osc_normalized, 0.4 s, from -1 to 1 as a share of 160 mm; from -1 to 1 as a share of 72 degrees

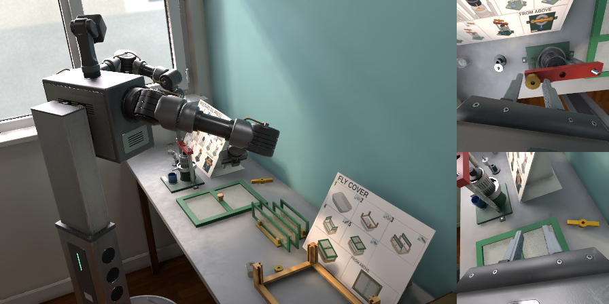R 477 -249 146, 39 55 -74, 82 -58 0, 40. L 516 69 202, 0 0 -100, -76 -65 0, 41. Base. Camera -925 -1329 1002, 72 56 -41, 58 -81 -7

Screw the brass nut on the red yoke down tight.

[0.000, 0.000, 0.000, 0.000, 0.000, 0.000, 0.28, -0.001, -0.002, -0.002, 0.007, -0.001, -0.259, 0.61, 0.000, 0.000, 0.000]
